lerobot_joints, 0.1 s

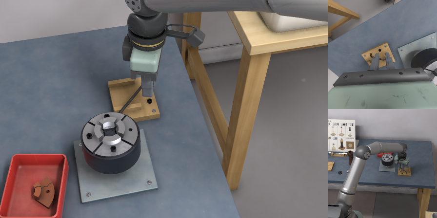R joints 23 40 -25 81 18 63 -30, 507 -371 72, 1 1 -100, 36 93 1, 18. Torso joints 469. Camera 638 255 768, -16 -62 -77, -97 24 1
{"j1.pos": 23.0, "j2.pos": 39.9, "j3.pos": -24.7, "j4.pos": 81.2, "j5.pos": 18.4, "j6.pos": 62.6, "j7.pos": -29.6, "grip.pos": 16, "t1.pos": 469.3}

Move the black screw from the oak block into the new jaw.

{"j1.pos": 24.3, "j2.pos": 41.2, "j3.pos": -23.4, "j4.pos": 81.7, "j5.pos": 17.5, "j6.pos": 60.7, "j7.pos": -34.8, "grip.pos": 16, "t1.pos": 469.3}
